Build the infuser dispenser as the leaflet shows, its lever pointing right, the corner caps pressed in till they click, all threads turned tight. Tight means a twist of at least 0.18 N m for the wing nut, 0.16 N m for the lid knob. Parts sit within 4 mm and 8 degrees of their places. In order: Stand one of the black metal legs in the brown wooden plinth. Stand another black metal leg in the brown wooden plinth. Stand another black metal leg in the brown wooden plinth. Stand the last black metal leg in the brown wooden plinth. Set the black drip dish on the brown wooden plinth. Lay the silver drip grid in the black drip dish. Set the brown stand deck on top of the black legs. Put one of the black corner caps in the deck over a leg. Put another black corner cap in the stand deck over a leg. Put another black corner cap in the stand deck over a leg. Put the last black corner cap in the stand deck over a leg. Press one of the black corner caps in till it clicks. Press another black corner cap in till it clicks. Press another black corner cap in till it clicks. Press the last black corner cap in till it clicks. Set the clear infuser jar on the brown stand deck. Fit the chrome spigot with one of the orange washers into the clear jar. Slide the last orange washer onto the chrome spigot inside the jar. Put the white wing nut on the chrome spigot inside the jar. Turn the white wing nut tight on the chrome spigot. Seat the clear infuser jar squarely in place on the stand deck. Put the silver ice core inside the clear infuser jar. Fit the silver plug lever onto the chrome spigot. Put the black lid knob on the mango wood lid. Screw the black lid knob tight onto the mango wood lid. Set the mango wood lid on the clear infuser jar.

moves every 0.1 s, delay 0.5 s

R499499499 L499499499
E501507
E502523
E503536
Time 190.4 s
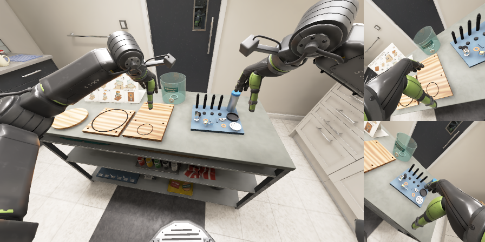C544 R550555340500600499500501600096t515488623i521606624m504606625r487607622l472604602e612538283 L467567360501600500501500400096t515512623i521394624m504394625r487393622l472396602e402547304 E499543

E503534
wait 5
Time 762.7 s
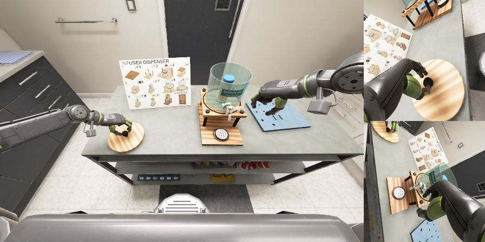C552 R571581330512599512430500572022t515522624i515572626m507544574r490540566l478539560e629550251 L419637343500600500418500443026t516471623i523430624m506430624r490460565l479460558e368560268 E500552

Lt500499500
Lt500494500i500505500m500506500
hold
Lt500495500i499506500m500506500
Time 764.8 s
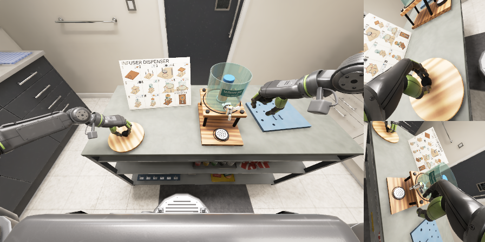C552 R571581330512599512430500572022t515522624i515572626m507544574r490540566l478539560e629550251 L419638343500600500418500443023t515472624i524435625m506434625r490460560l479460554e368560268 E500552

L499501500500527500500
L499503500500540500500i497517494r499499499
L499504499500547500500
L499504498499548500500t495469487i497518494m501514494r499499499
L499504498499549500500t489470487i498520493m501511495r500498499
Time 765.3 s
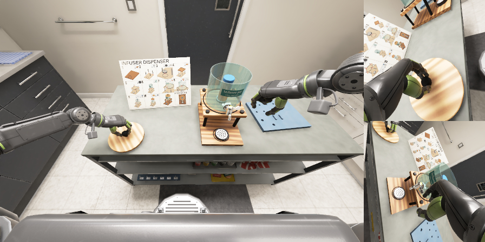C552 R571581330512599512430500572022t515522624i515572626m507544574r490540566l478539560e629550251 L419638343500600500415500448022t516472624i524435625m505434625r490459557l478459551e368560269 E500552

L498504498500544501500t484470488
L499503499500535501500
L499503498499524501500t482470487
L499504498499512501500
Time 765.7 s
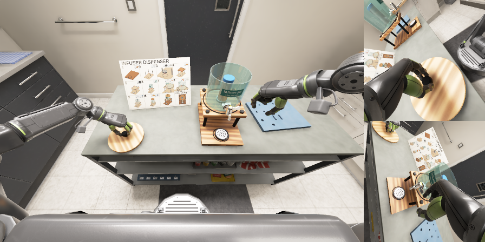C552 R570581330512599512430500572022t515522624i515572626m507544574r490540566l478539560e629550251 L419638344501600501400501507019t529470623i523433625m504439624r490458556l478459551e376566281 E500552

Lt484470487i497519494
hold
Lt485470487m502513495
Lt493483495i499511497m501507497
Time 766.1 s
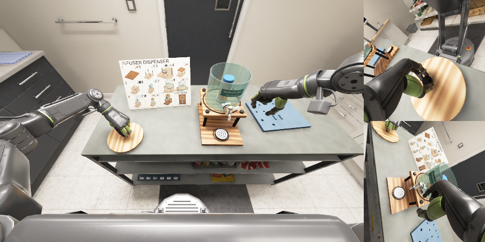C552 R570581330512599512430500572022t515522624i515572626m507544574r490540566l478539560e628550251 L419638343501600500417501556020t524471624i524433625m504437625r490457556l478458551e384568291 E500552

Lt499498500i500501500m500501500
Lt500502500i500498500m499498500
Lt499504500i500496500m500496500
Lt498509500i500491500m500490500r500501502l500501502
Lt494511500i500490500m501488500r500502504
Lt494507500i500495500m502491500r500504505l501502505
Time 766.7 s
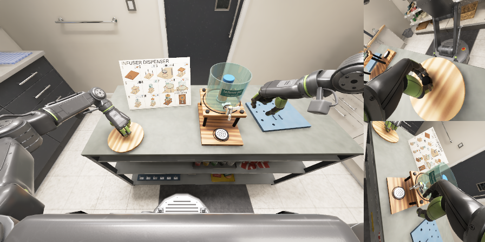C552 R570581330512599512430500572022t515522624i515572626m507544574r490540566l478539560e628550251 L419638343501600500418501557022t524472624i524433626m504436625r490457556l478458551e385568292 E500552

Lt495503500m502496500r500501506l501501503
Lt497500500m501500500r500500504
Lr500499503l500500502
L500499500501492500500r500500502
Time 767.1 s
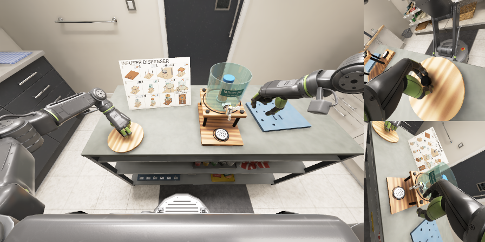C552 R570581330512599512430500572022t515522624i515572626m507544574r490540566l478539560e629550251 L419639343500600499418500558035t522478624i524426626m504429625r490457557l478459552e385568291 E500552

L500499499501475500500r500500502e484496484
L500500498500462500500t499500500r500500502l500500502
L499500497500457499500
L500500497500456499500
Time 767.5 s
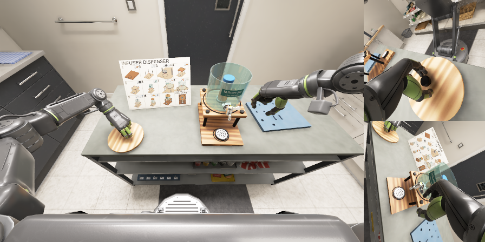C552 R571581330512599512430500572022t515522624i515572626m507544574r490540566l478539560e629550251 L419639343500600500418500558045t516483624i524423626m506423625r490459563l479460556e385568292 E500552

L501499498501456500500l501500501e479490468
L501499499501460500500
L501498499500468500500
L501499499500480499500
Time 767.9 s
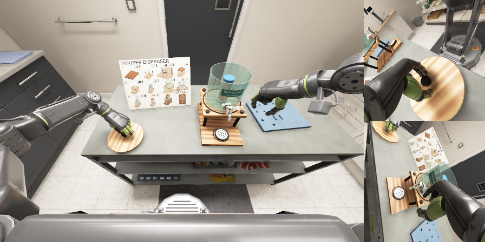C552 R570581330512599512430500572022t515522624i515572626m507544574r490540566l478539560e629550251 L419640343500600500402500522045t515483624i524423626m506424625r490459565l478461558e377567282 E500552

L501498500501491499500
hold
hold
Lt500495500i500506499m500504500
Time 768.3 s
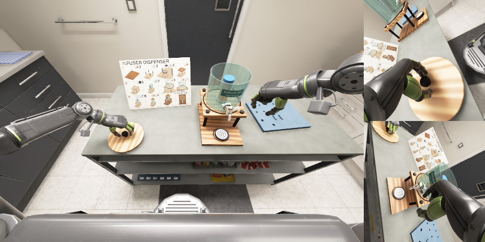C552 R571581330512599512430500572022t515522624i515572626m507544574r490540566l478539560e629550251 L419640343500600500408500462045t515483624i524423626m506424625r490459566l479461559e370564271 E500552

hold
Li500505500m500504500
Lt500496500i500504500m500504500
Li500504500m500504500
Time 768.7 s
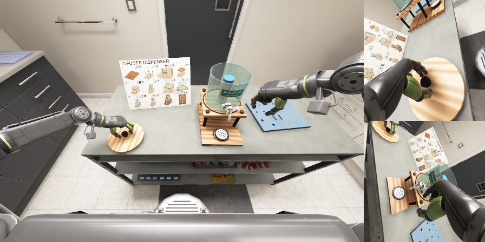C552 R571581330512599512430500572022t515522624i515572626m507544574r490540566l478539560e629550251 L419640343501600500413501451044t515483624i524423626m506424625r490459566l479461559e369563269 E500552

Lt500496500i500505500m500504500
Lt500499500i500504500m500504500
Lt500501500i500504500m500504500
Li500499500m500504500
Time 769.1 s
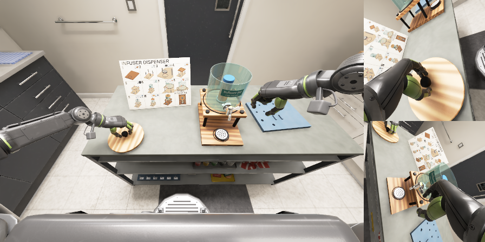C552 R571581330512599512430500572022t515522624i515572626m507544574r490540566l478539560e629550251 L419640343501600500413501451034t515478624i524430625m506428625r490459566l479461559e369563269 E500552

Li500499500m500502500
Lt501489498i499504499m500503499r500500499l500500499
Lt502479495i499510498m500508497r500500497l500500497
Lt501482496i499509498m500507497
